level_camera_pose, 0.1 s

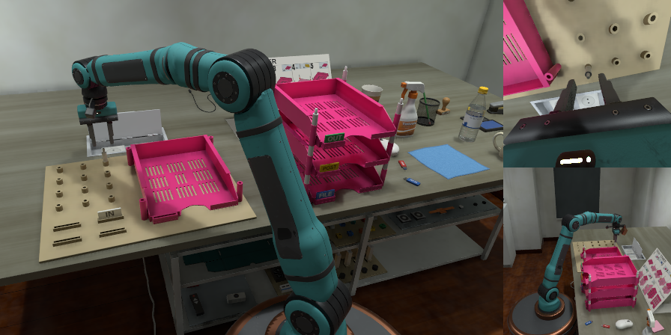R -450 634 1176, 1 100 0, -94 1 -35, 42. Camera 734, 2 52 85, 100 -4 0
R387658544501600500406501465042

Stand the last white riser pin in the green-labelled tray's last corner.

R387660544500600500406500465042
